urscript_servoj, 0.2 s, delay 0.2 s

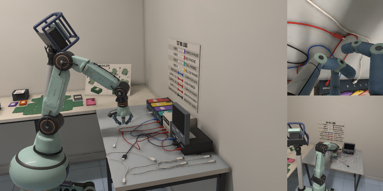R joints 16 -1 113 21 59 -111, 388 -40 63, 3 24 -97, 10 96 24, 31, tips 0 28 101, 18 11 133, -19 10 133. Torso joints 74. Base. Camera 170 -1496 710, 22 93 -30, 97 -24 -2
servoj([0.2793, -0.0153, 1.9721, 0.3597, 1.0337, -1.9406])
rq_move(200)
set_thumb([0.000, 0.028, 0.101])
set_index([0.018, 0.011, 0.133])
set_middle([-0.019, 0.010, 0.133])
set_torso([0.074])
set_base([0.000, 0.000, 0.0000])

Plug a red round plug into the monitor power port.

servoj([0.2656, 0.0245, 2.0241, 0.3786, 0.9552, -1.9630])
set_thumb([0.000, 0.028, 0.103])
set_base([0.000, 0.000, 0.0002])
